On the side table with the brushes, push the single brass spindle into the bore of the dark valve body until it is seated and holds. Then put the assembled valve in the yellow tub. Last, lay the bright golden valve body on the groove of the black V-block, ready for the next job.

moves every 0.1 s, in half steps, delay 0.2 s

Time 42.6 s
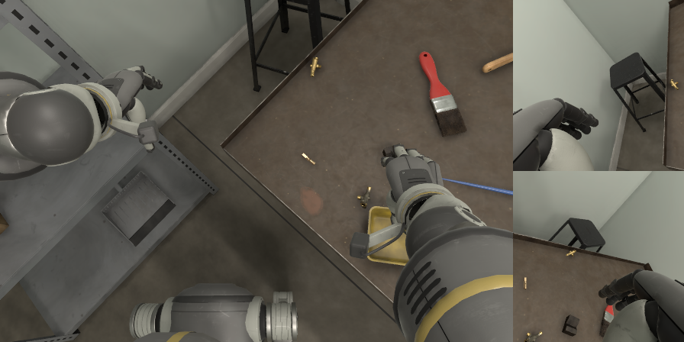C570 R523642285500600500500500600081t513490603i518589604m503589605r489590602l476588586e516538214 L438619313500600500501500400081t513510603i518411604m503410605r489410602l476412586e364603300

hold
R500506500e500504503 L501508502
R500522503497500500500e500516510 L501524504497500500500e500518513
R501540504e497532515 L499542506e498528524
R499552506e500544513 L499554508497500500500e497530532
R498556504498500501500e508554504 L499558506e496526534
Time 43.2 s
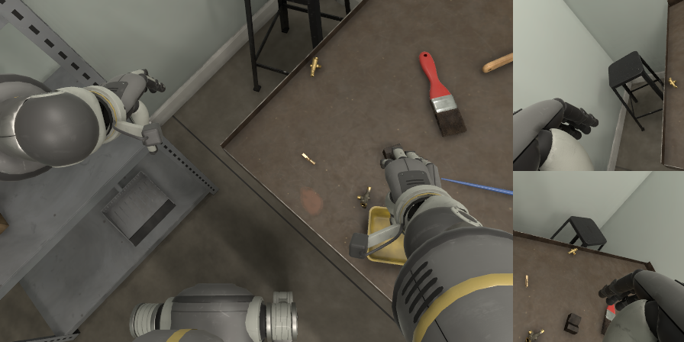C570 R523646285500600498500502600081t513490603i518589604m503589605r489590602l476588586e516540215 L438623313500600499501499400081t513510603i518411604m503410605r489410602l476412586e364605301

R498548501500504503500e506552498 L500548500e498520534
R502550503496502501500e498544514 L500540497e501518534
R502562509490498497500e499542538 L500540500e504518535
R500568513486498498500e498540557 L500540503e507518535
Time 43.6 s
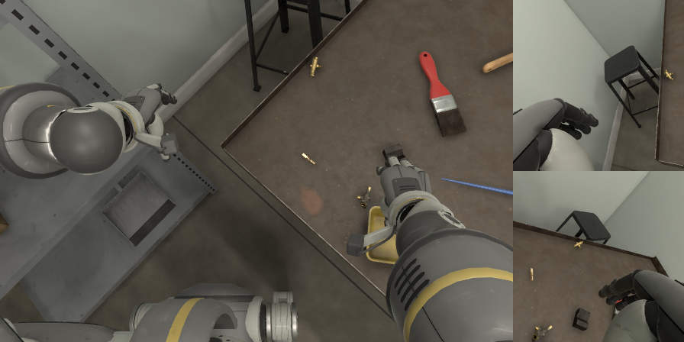C570 R523657286499600498501502600081t513490603i518589604m503589605r489590602l476588586e517551216 L438635314500600498501498400081t513510603i518411604m503410605r489410602l476412586e363611308

R500568513486498501500e496538564 L502534499e508514534
R500564513486500501500e494536565 L501528494e510510533
R500552510489500499500e484530555 L500520493503500500500e514508532
R501528504 L500506493
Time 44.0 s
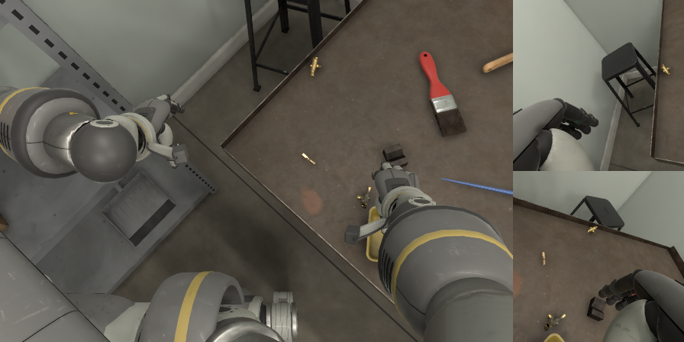C570 R523672288499599487500513599081t513490603i518589604m503589605r489590602l476588586e517560227 L438643314500600498501498400081t513510603i518411604m503410605r489410602l476412586e364615316

R500506500 L499494496503500500500
L501492494
hold
hold
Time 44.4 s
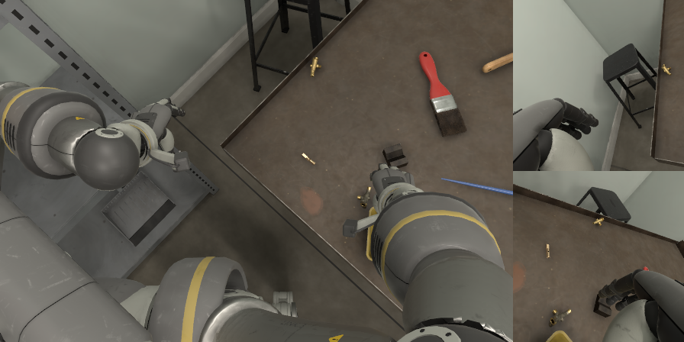C570 R523677289500599484500516599081t513490603i518589604m503589605r489590602l476588586e515564234 L438643313500600501501501400081t513510603i518411604m503410605r489410602l476412586e366615320

hold
Lm500503500
Li498500500m500520498r500513501l500504502
Li496500500m501543483r500537494l502524506
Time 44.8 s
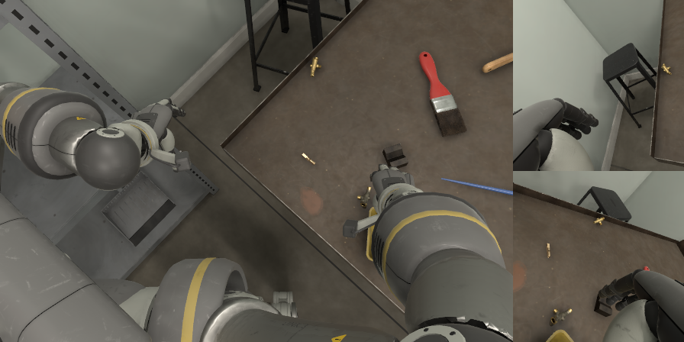C570 R523677289500599484500516599081t513490603i518589604m503589605r489590602l476588586e515564234 L438644313500600500501500400081t513510603i518411604m503411605r489410602l476412586e366616319

Li496500500m502547463r502553471l505549493
Li497500500m501529463r502540456l506550469
Lm501511477r502519464l504528462
Ll501507471
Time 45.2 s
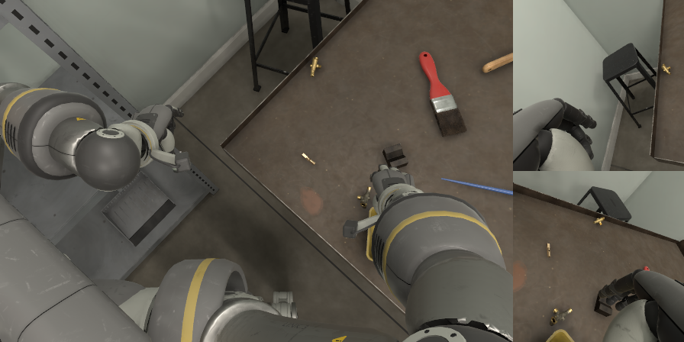C570 R523677289500599484500516599081t513490603i518589604m503589605r489590602l476588586e515564234 L438644313500600500501500400063t513510603i514411604m504459579r490458586l479451587e366616319

L500502500m500501496r500500497l500499489
Lr500500498l500500496
Lr500500498
Ri501500500r500487501l500496502
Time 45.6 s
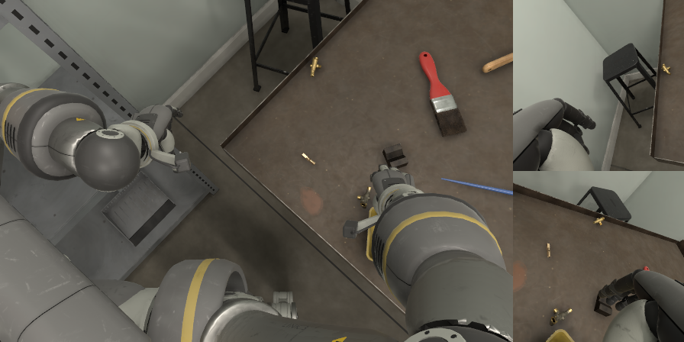C570 R523677289500599484500516599081t513490603i518589604m503589605r489590602l476588586e515564234 L438644313500600500501500400061t513511603i513411604m505463564r491467559l482468551e366616319

Ri502500500m501500500r500463494l502476506 Lr500500498
Rm502500500r502447471l505451493
Rr502459456l506450469
Rr502483463l504472462
Rr501497483l501493471
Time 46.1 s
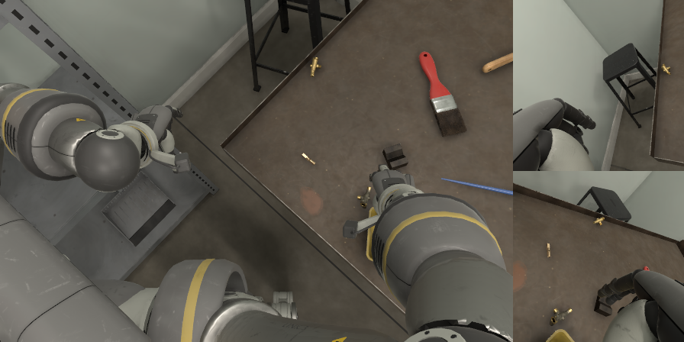C570 R523677289500599484500516599081t513490603i519589604m504589605r490552595l478561591e515564234 L438644313500600500501500400061t513511603i513411604m505463563r492467557l482468551e366616319

Rl500500490
Rt500501500i500496501m500499500r500500496l500500496 Lt500499500i500501500
R498502501500498500500t500504501i500493501m500496500 L506506501500502500500t500496501i500504501e501494502
R500504503501492502500t500507501i500490501m500492500l500501498 L512514503500506500500t500493501i500507501e500488500
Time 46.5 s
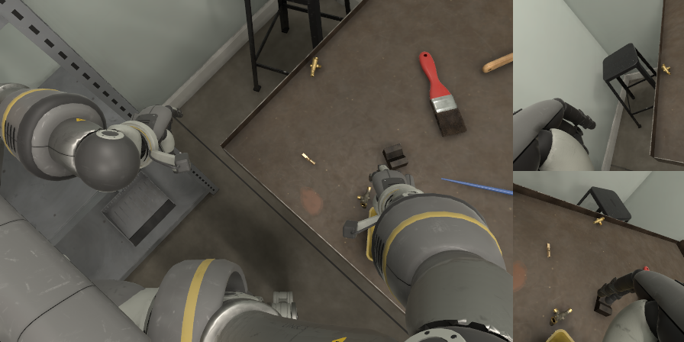C570 R523677289500599484500516599081t513489603i520589604m505589605r492533559l482532552e515564234 L438644313500600500501500400061t513511603i513411604m505463563r492467556l482468551e366616319

R499506506501488502500t500510501i500490500m500490500 L519522508500508500500t500491498i500509497e502486499
R499508506501484502500t500511500i500490500m500489500 L526526508500512500500t500489493i500510492e505482496
R499512506501480502500t500511500i500490500m500489500 L530536507500514500500t500489488i500510488e508478494
R500516507502476503500t500510500i500495500m500490500 L536542510500516500500t500490489i500509490e510472493
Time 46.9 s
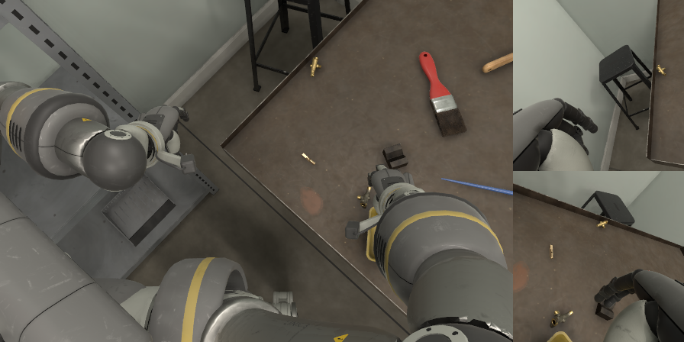C570 R523678290500599484495516599071t513497604i520578606m505582605r492534555l482533550e516565234 L441647314500600500497500400050t513503604i513419605m505463563r492467556l482468551e366614319

R499516508504476502500t500505500i500496500m500495500 L540544512500518500500t500490492i500509494
R498516507504476502500t500503500i500499500m500499500 L540544512500518500500t501490497i501509498e520512503
R497514510504474502500t500513499i500493499m500495499r500500499l500500499 L537546512500518500500t501491499i501510500
R499514508502474503500t500502500i500499500m500498500r500500501l501500500 L537544512502518499500t501491500i501505500
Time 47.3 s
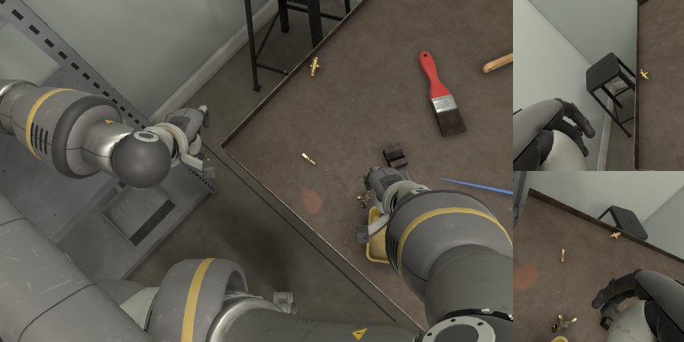C570 R523681291501599486478514597049t513508605i520569605m505570605r492534555l482533550e520569236 L448655316500600500485500401029t513490592i513432592m505463563r492467556l482468551e369610318

R500514510501476502500r500500501 L540546512499518498500i501505500e519542505
R499516508503476500500l500500501 L540546512499516498500t500500499i501504498m500500499r500499499l500500499
R499516508504474502500 L539546511500516500500t499507500i500501500e521544504
R499514508502474503500 L539544511502518499500t500504500i500501500e518558504
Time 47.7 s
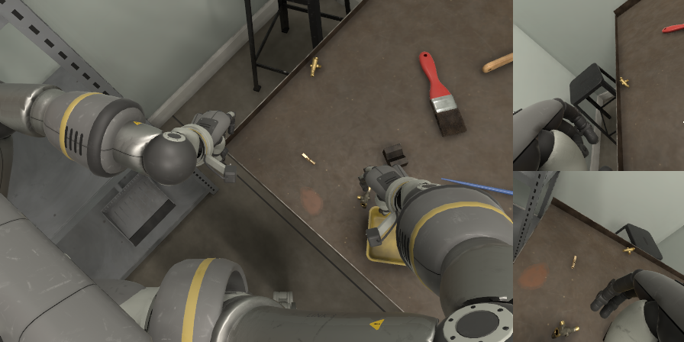C570 R522684293502599489460511591041t513513604i520567605m505568605r492534556l482533550e524573238 L457665318500600500472500404014t514479591i514441592m505463563r492467556l482468551e373616319

R500514510502476503500 L538546514502518499500t500498500
R497516510504476502500 L537544515500518500500i500501500e517554499
R499514508504476502500 L539542511500518500500t501495500e518560497
R499514508504476502500 L539544511500518500500t501493497i501508497m500500499r500500499
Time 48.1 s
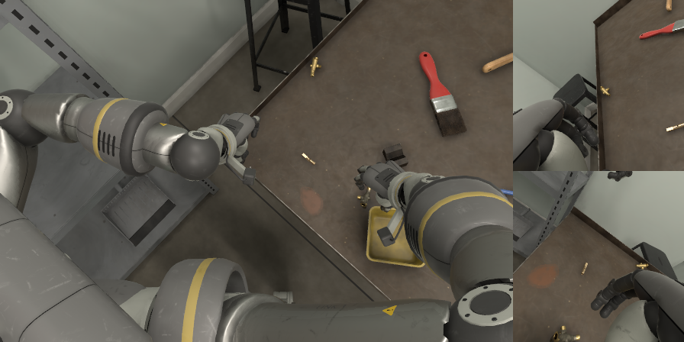C570 R522687295502600491443508582044t513511604i520568605m505568605r492534556l482533550e528577241 L465675321500600500460500408016t514482591i515443591m505463562r492466555l482468550e378627320

R497514510502474503500 L538544514502516499500t500501500i500501500m500500501r500501500e520548493
R499516508501474502500 L540544512502516499500t500501500i500501500m500500501e520554490
R499516508503476500500 L539546511500518500500t499501501i499496501r500500501e520560487
R499514508504476502500 L539544511500518500500t500499501
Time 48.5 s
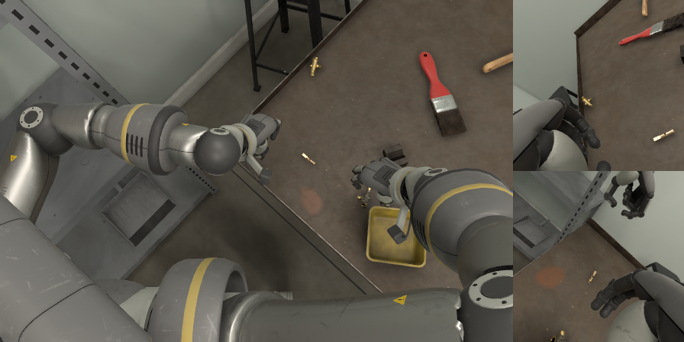C570 R522690297502600494431505572044t513511604i520568605m505568605r492534556l482533550e531581243 L472684324499600500450500414008t515476589i515447590m505463561r492466555l482468550e382638319

R499514508502474503500 L539544511499518498500t500499500
R499516508502476503500 L540544512500518497500e524544482
R498514507504478502500 L534540512502514499500
R499510506503482500500 L529534508500512500500
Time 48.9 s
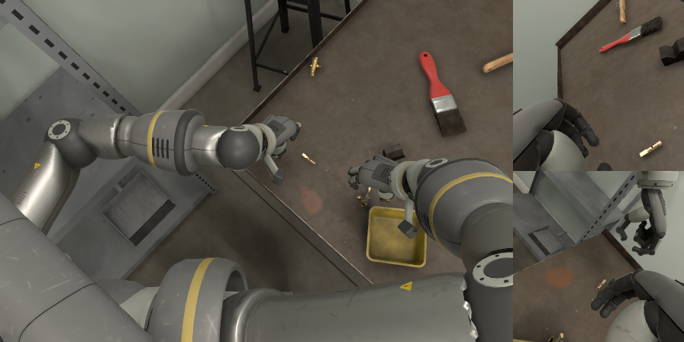C570 R521694299501600497417503555044t513511604i520568605m505568605r492534556l482533550e534586247 L482694326500600500437500422011t514477591i514444591m505463563r492466556l482468550e387648316

R501508504501486502500 L520524507500510500500
R500506503501490502500 L514520505500508500500
R500504503500494500500 L508510504
L503502500
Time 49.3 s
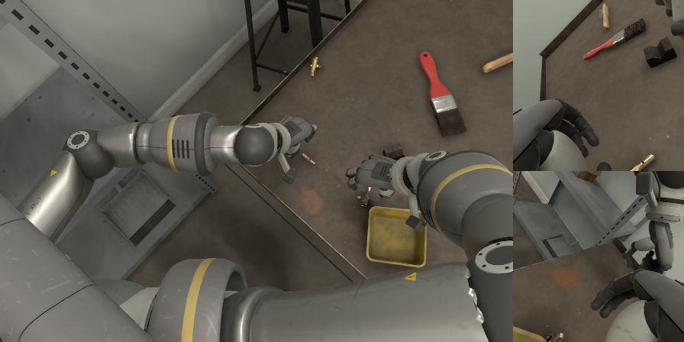C570 R521696301501600499410501544044t513511604i520568605m505568605r492534556l482533550e536590249 L488701328500600500430500428011t514477590i514444591m505463563r492466556l482468550e392654313

hold
hold
R501504502498500501500t500502500i500499500m500499500 L500504500
R501508504497500502500t500505500i500496500m500495500 L498508501
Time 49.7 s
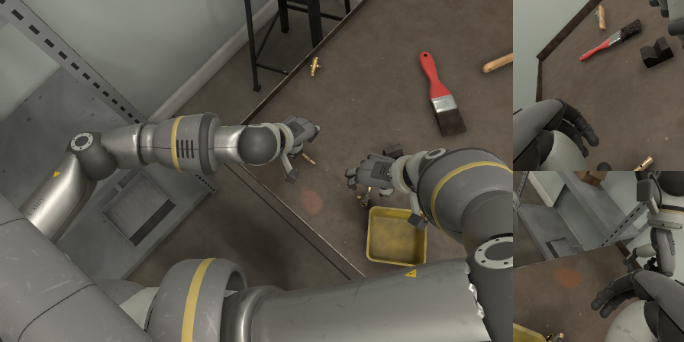C570 R521697301500600499409501540044t513511604i520568605m505568605r492534556l482533550e536591250 L489703329500600500429500430011t514477590i514444591m505463563r492466556l482468550e393654312

R503512508492500503500t500505500i500495500 L498514501e496518495
R505516509489502506500t500505500i500495500m500495500 L496516501
R505518509489502506500t500504500i500498500m500498500r500500499 L496518501e495528494
R506516511489502506500t501516497i500492499m500492498r500500498l501500498 L497518502
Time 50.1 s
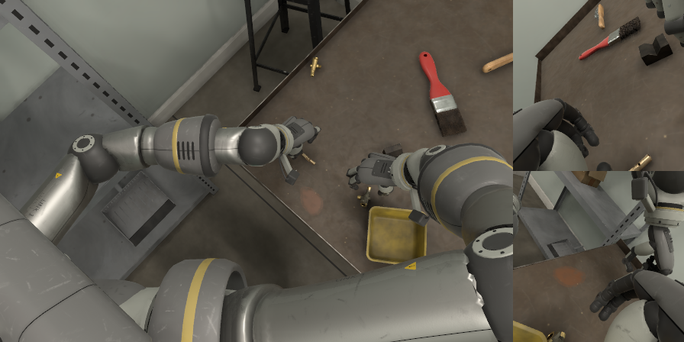C570 R522699302498600495409501541036t513515605i520564606m505563605r492534556l482533550e537592252 L489705329500600500429500430011t514477590i514444591m505463563r492466556l482468550e393656312

R505516509489500506500t500501500i500498500m500499500r500499500l501500500 L497520500500498500500
R505518509489500506500 L498518501
R505518509491502505500r500500501l500500501 L497518500
R505520509491502505500 L497518500
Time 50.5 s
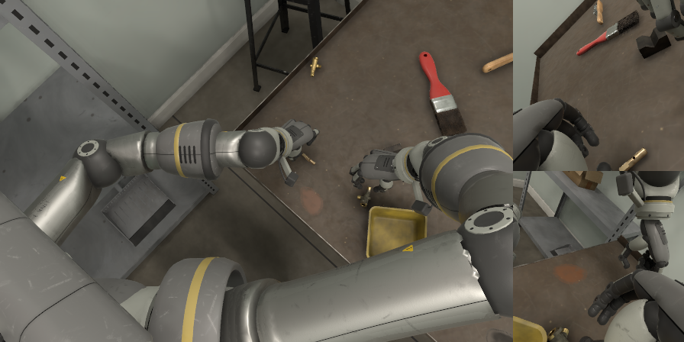C570 R522702304494599487409500541023t513523604i520559605m505559605r492533555l482533550e538597257 L488709329500600500429500429011t514477590i514444591m505463563r492466556l482468550e392660311

R502522506492500503500 L497520500
R501524502 L498520501
R500524500 L500518500
R500526500 L500516500
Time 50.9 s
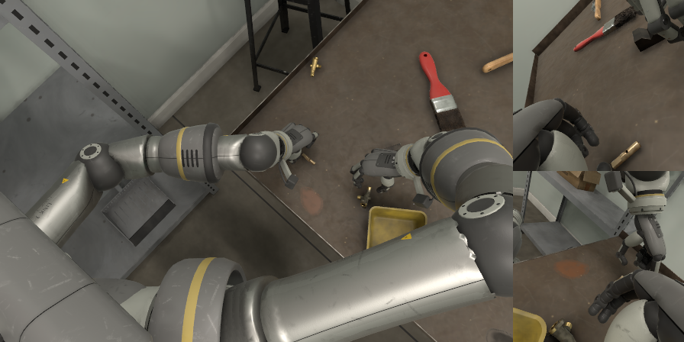C570 R523707305491598480409500542030t513518605i520560605m505561605r492534556l482533550e539602261 L488713329500600500429500429011t514477590i514444591m505463563r492466556l482468550e392663310

R500522500 L500514500e501514492
R500516500 L501510502
L500506500
hold
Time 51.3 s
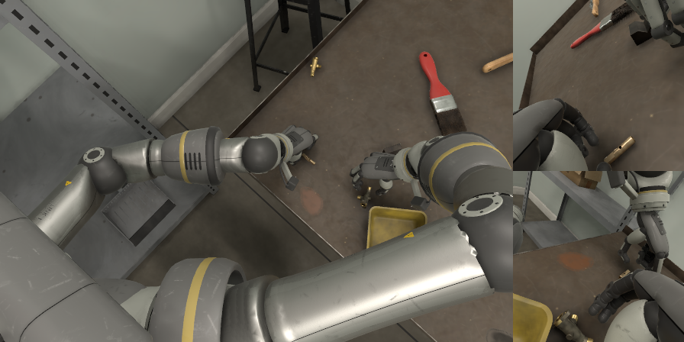C570 R523712305491598481409500542030t513518605i520560605m505561605r492534556l482533550e540607262 L488717329500600500429500429011t514477590i514444591m505463563r492466556l482468550e392665309

R500500500 L500500500
hold
L500500500
R500506500 L500506500
R500514500 L500514500
R502516499 L500516500
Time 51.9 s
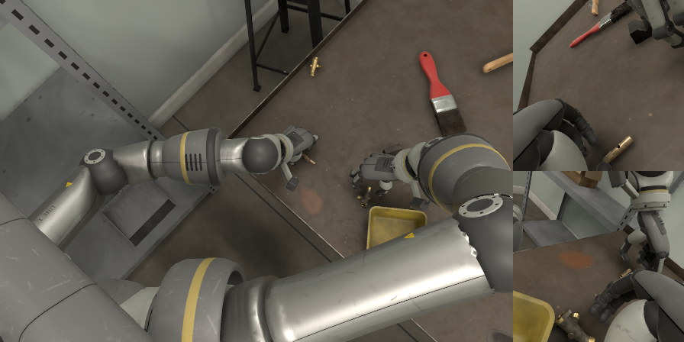C570 R523713305491598481409500542030t513518605i520560605m505561605r492534556l482533550e540608262 L488717329500600500429500429011t514477590i514444591m505463563r492466556l482468550e392666308

R502514499 L500514500
R500510500 L500510500
R500508500 L500508500
hold
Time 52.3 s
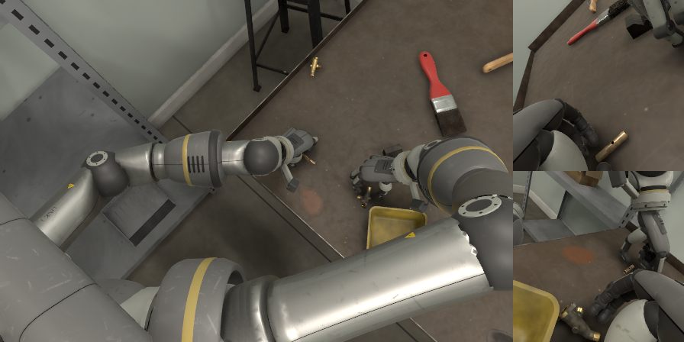C570 R523716305491598481409500542030t513518605i520560605m505561605r492534556l482533550e541610263 L488720329500600500429500429011t514477590i514444591m505463563r492466556l482468550e392667307

L499504498i500500501
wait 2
Rt500504500i500496500m500497500 Lt500497501i500502501
Rt500506500i500495500m500495500 Lt500496501i500504501
Ri500494500 Lt500496500
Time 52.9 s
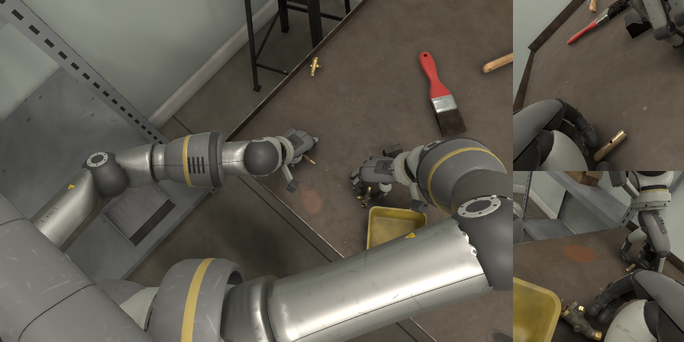C570 R523716305491598481409500542030t513518605i520560605m505561605r492534556l482533550e541611263 L488721329500600500429500429010t514476590i515444591m505463563r492466556l482468550e392668307

Rt500505500i500494500m500496500 Li500504501
Rt500504500i500494500m500496500 Li500504501
Rt500504500i500494500m500496501 Lt500499500i500504500
Rt500504500i500494500m500496501 Lt500498500i500504500
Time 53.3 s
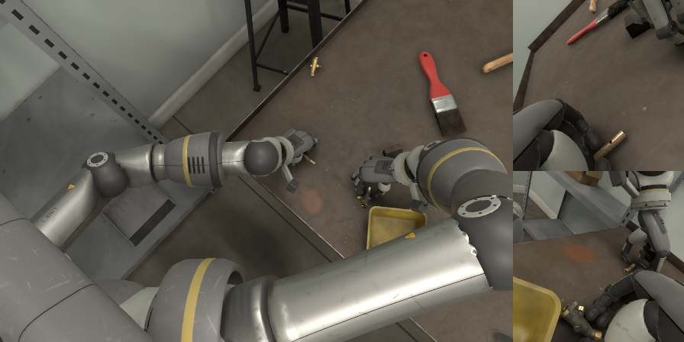C570 R523716305491598481409500542017t513525605i520553606m505556605r492534556l482533550e541611263 L488720329500600500429500429004t514472590i515448591m505463563r492466556l482468550e392668307

Rt500504500i500494500m500495500 Lt500497500i500504500
R500502500t500505500i500495500m500494500 Lt500497500i500504501
Rt499500500i500499499m500494500 Lt500497500i500504501
Rt500503499i500496499m500499500 Lt500499499i500501499m500500499r500500499
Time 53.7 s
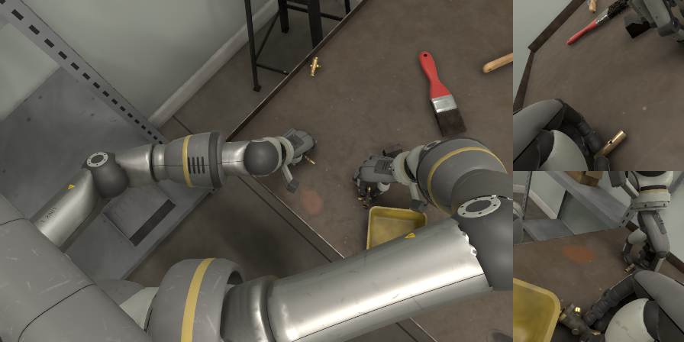C570 R523716305491598481409500542008t513528605i520547606m505550605r492534556l482533550e541611263 L488721329500600500429500429000t514470590i515453591m505464562r492466556l482468550e392668307

Rt500508497i499495498m500498498r500500498l500500499 Lt501497498i501502498m500500497r500500497l501499498
Rt501511496i499494498l500500498
Rt501510497r500500497l501500498 Lt501496498i501504499m500500497
Rl501500498 Lm500500497r500500498l500500498
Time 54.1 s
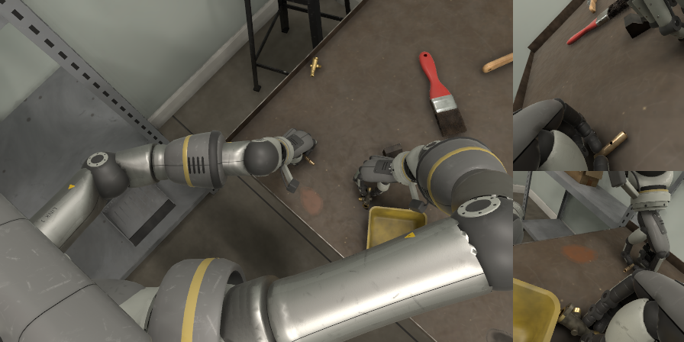C570 R523716305491598481409500542006t513528605i520545606m506549605r492534555l482533550e541611263 L488721329500600500429500429000t514470590i516454590m505463561r492466554l482467548e392668307

R500498500t501508498m499497499r500500498l501500498 L500500500t500497499r500500498
R500492500r500500498l500500498 L500494500
R500486500 L500488500i500503499m500500497r500500498l500499498
R500482500r500500498l500500498 L500482500
